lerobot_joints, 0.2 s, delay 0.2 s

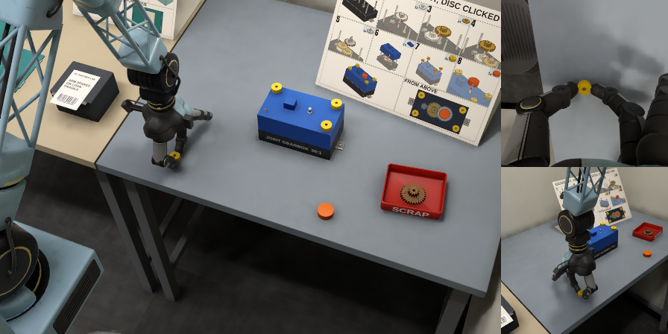R joints 12 32 6 130 -11 19 2, 544 -61 24, 0 0 -100, 100 1 0, 19, tips 0 -23 176, 30 119 162, 0 20 178, -30 122 159. Torso joints 485. Base. Camera -259 -683 1291, 52 28 -80, 39 -92 -6
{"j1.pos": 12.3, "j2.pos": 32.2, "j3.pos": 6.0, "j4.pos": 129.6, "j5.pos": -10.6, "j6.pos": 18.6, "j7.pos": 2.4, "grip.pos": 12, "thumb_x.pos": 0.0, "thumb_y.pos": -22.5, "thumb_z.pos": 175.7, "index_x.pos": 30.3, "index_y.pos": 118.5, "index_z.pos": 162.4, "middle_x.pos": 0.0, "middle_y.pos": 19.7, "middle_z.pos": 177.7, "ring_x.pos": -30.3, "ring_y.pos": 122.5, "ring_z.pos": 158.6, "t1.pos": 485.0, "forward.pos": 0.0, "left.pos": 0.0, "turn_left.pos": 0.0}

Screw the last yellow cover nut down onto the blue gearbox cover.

{"j1.pos": 20.5, "j2.pos": 27.1, "j3.pos": 14.7, "j4.pos": 129.1, "j5.pos": -16.1, "j6.pos": 25.3, "j7.pos": -16.6, "grip.pos": 3, "thumb_x.pos": 0.0, "thumb_y.pos": -13.0, "thumb_z.pos": 172.7, "index_x.pos": 30.3, "index_y.pos": 126.6, "index_z.pos": 155.4, "middle_x.pos": 0.0, "middle_y.pos": 6.1, "middle_z.pos": 172.7, "ring_x.pos": -30.3, "ring_y.pos": 126.2, "ring_z.pos": 154.9, "t1.pos": 485.0, "forward.pos": 0.1, "left.pos": -0.1, "turn_left.pos": 0.0}
